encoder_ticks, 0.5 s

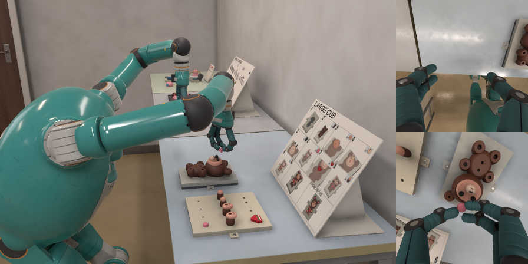R joints 130 36 -78 83 103 -92 -47, 512 37 106, 0 0 -100, -53 85 0, 6, tips 0 -14 130, 12 13 131, -12 6 130. L joints 134 100 -75 124 -62 101 -28, 386 293 194, 0 0 -100, 9 -100 0, 94, tips 0 56 146, 12 -55 147, -12 -55 147. Torso joints 347. Base. Camera 371 -1196 596, 4 95 -32, 100 -5 -2
3523,2454,1162,2987,3217,1000,1517,6,0,-14,130,12,13,131,-12,6,130,3574,3188,1195,3459,1348,3199,1727,94,0,56,146,12,-55,147,-12,-55,147,347,0,0,2048

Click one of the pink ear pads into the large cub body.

3511,2355,1142,2875,3189,1031,1500,0,0,-12,128,12,8,128,-12,6,130,3576,3188,1196,3458,1350,3201,1727,94,0,57,146,12,-55,147,-12,-55,147,346,0,0,2048
